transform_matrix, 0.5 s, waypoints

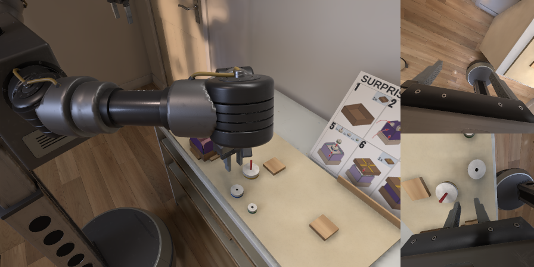R 417 -424 65, 0 0 -100, -98 18 0, 32. L 564 386 297, 0 0 -100, 0 -100 0, 110. Camera 27 -799 693, 44 59 -67, 74 -66 -10
right matrix: -0.185 -0.983 0.000 0.417 -0.983 0.185 0.002 -0.424 -0.002 0.001 -1.000 0.065; gripper: 0.032
left matrix: 1.000 0.000 0.000 0.564 0.000 -1.000 0.000 0.386 0.000 0.000 -1.000 0.297; gripper: 0.110

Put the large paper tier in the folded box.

right matrix: -0.184 -0.983 0.001 0.417 -0.983 0.184 0.002 -0.424 -0.002 -0.001 -1.000 0.064; gripper: 0.000
left matrix: 1.000 0.000 0.000 0.564 0.000 -1.000 0.000 0.386 0.000 0.000 -1.000 0.296
